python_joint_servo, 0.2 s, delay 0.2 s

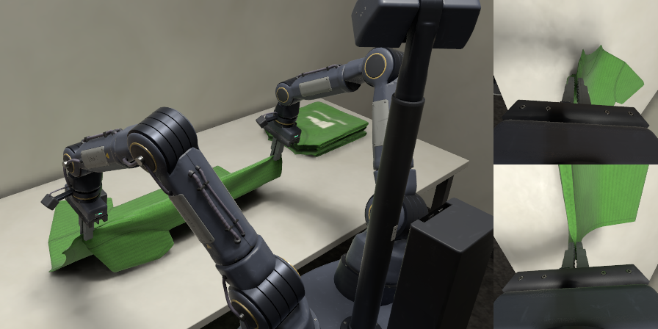R joints 3 29 -2 88 -22 52 -86, 544 -290 179, 19 0 -98, 98 1 19, 4. L joints 3 28 -10 87 -17 51 -93, 538 328 177, 19 0 -98, 98 2 19, 6. Torso joints 515. Base. Camera -462 745 961, 64 -59 -49, -66 -75 4
right.servo_j([0.055, 0.500, -0.041, 1.540, -0.391, 0.905, -1.495])
right.gripper.move(0.004)
left.servo_j([0.050, 0.487, -0.167, 1.524, -0.289, 0.896, -1.616])
left.gripper.move(0.006)
torso.move(0.515)
base.move(0.000, 0.000, 0.000)

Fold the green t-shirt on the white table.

right.servo_j([0.069, 0.437, -0.064, 1.734, -0.430, 0.727, -1.461])
right.gripper.move(0.000)
left.servo_j([0.071, 0.423, -0.180, 1.717, -0.314, 0.719, -1.607])
left.gripper.move(0.003)
